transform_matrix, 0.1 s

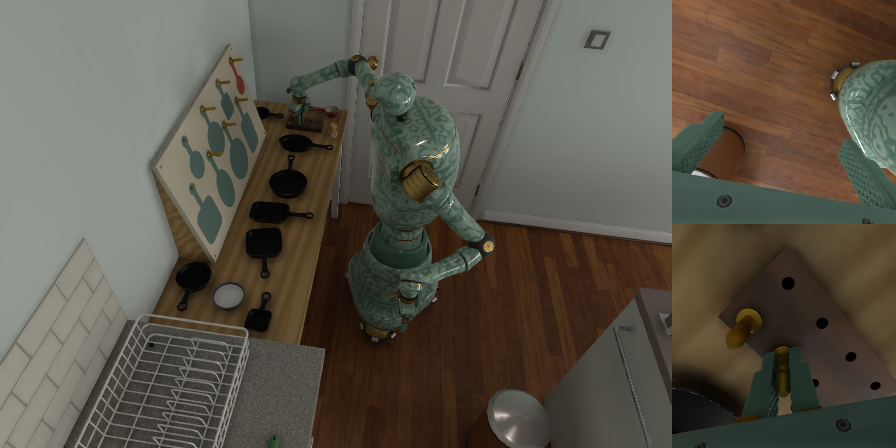R 355 -633 821, 0 -1 -100, -77 -63 1, 11. L 159 457 696, 2 -1 -100, -24 -97 0, 110. Base. Camera 665 1319 2218, -18 -65 -73, -98 22 4
right matrix: 0.635 -0.772 -0.001 0.355 -0.772 -0.635 -0.010 -0.633 0.007 0.007 -1.000 0.821; gripper: 0.011
left matrix: 0.970 -0.240 0.020 0.159 -0.240 -0.971 -0.007 0.457 0.021 0.002 -1.000 0.696; gripper: 0.110
base: 0.000 0.000 0.000

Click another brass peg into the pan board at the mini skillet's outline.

right matrix: 0.634 -0.774 -0.001 0.355 -0.774 -0.634 -0.008 -0.633 0.005 0.006 -1.000 0.820; gripper: 0.000
left matrix: 0.971 -0.240 0.019 0.159 -0.240 -0.971 -0.007 0.457 0.020 0.002 -1.000 0.696
